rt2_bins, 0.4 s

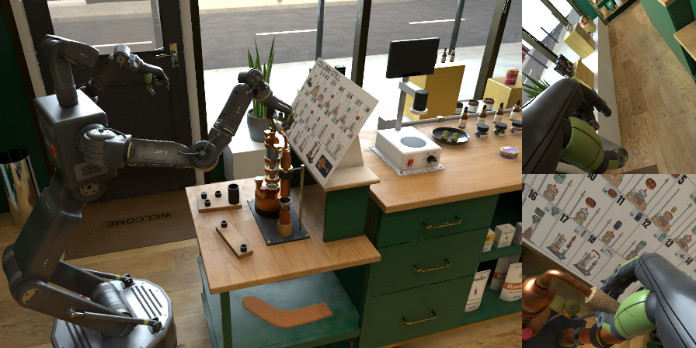R 622 -370 407, 1 1 -100, 94 -34 0, 17, tips 15 30 124, 23 63 126, 6 63 125, -10 43 56, -22 42 51. L 471 305 383, 17 -3 -98, -97 17 -18, 31, tips 15 -15 124, 15 -78 125, 6 -43 74, -10 -40 66, -21 -39 59. Base. Camera -275 -1538 1074, 50 71 -50, 82 -58 -1

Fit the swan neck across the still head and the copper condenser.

0 129 129 127 125 128 128 249 128 128 128 128 128 128 128 128 128 128 128 128 128 128 128 128 128 128 128 128 128 174 128 128 128 128 128 128 128 128 128 128 128 128 128 128 128 128 128 128
